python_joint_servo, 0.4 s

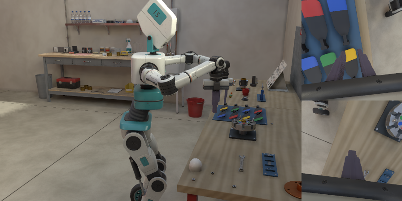R joints 84 73 -66 106 -87 108 -57, 410 -396 183, 0 0 -100, 100 -1 0, 0. L joints 94 27 -99 71 -83 85 -66, 562 177 84, -2 0 -100, -94 33 1, 34. Torso joints 352. Base. Camera 133 -1938 651, -4 96 -26, 100 4 -1
right.servo_j([1.465, 1.275, -1.151, 1.841, -1.518, 1.883, -0.991])
right.gripper.move(0.000)
left.servo_j([1.647, 0.478, -1.733, 1.237, -1.452, 1.483, -1.157])
left.gripper.move(0.034)
torso.move(0.352)
base.move(0.000, 0.000, 0.000)

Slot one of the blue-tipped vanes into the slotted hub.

right.servo_j([1.465, 1.285, -1.148, 1.843, -1.510, 1.892, -0.997])
left.servo_j([1.590, 0.412, -1.745, 1.159, -1.480, 1.428, -1.105])
